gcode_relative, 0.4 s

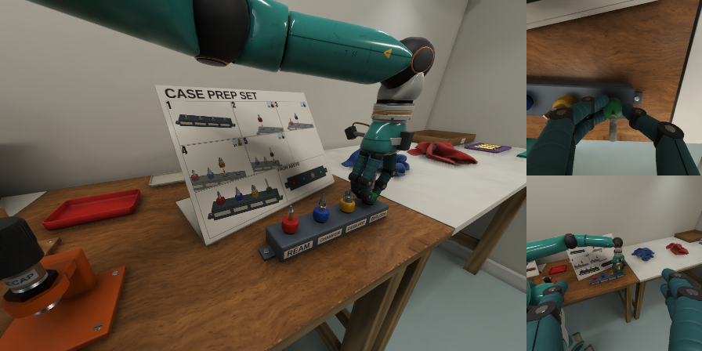R 277 -248 430, 57 74 -35, 78 -62 -4, 126, tips 0 -75 146, 12 74 147, -12 74 147. L 581 103 58, 0 0 -100, 92 -40 0, 16, tips 0 18 145, 12 -15 146, -12 -16 146. Head 41 22. Camera 179 60 235, 70 60 -38, 65 -76 0

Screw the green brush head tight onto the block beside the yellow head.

T2 G91 G1 X-0.3 Y-0.9 Z-0.2 A0.1 B0.3 C-47.3 S1.9
